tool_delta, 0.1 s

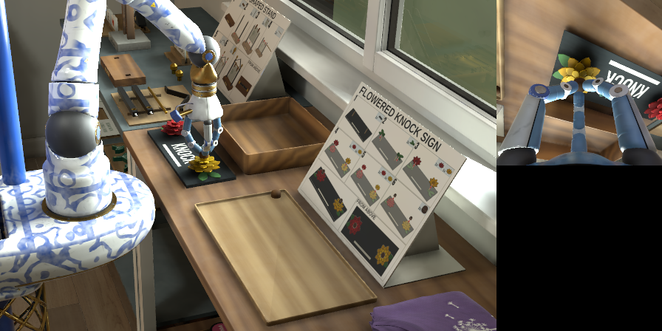R -94 860 1767, -1 100 0, -26 0 96, 10, tips 0 -11 143, 12 8 145, -12 6 145. Base. Camera 930, 1 46 89, 100 -2 0

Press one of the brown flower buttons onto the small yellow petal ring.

R500499501500500500501t500499500i501501500m499500501 B500500500
